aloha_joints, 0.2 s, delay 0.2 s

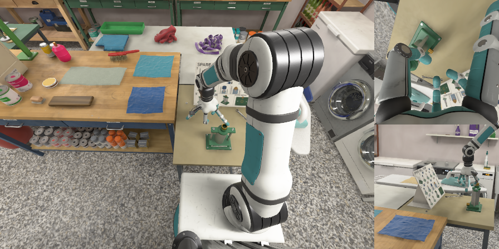R joints -15 25 115 -11 47 39, 503 86 195, -6 -17 -98, 96 -26 -1, 43, tips 0 -30 133, 112 -36 130, 17 24 133, -17 24 133, -109 -36 133. Torso joints 814. Base. Camera 12 190 887, 54 2 -84, 3 -100 0
[-0.270, 0.430, 2.008, -0.200, 0.815, 0.683, 0.27, 0.000, -0.030, 0.133, 0.112, -0.036, 0.130, 0.017, 0.024, 0.133, -0.017, 0.024, 0.133, -0.109, -0.036, 0.133, 0.814, 0.000, 0.000, 0.000]

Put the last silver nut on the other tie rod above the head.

[-0.286, 0.602, 1.745, -0.149, 0.872, 0.943, 0.28, 0.000, -0.030, 0.133, 0.114, -0.037, 0.128, 0.018, 0.024, 0.133, -0.018, 0.024, 0.133, -0.113, -0.037, 0.129, 0.814, 0.000, 0.000, 0.000]
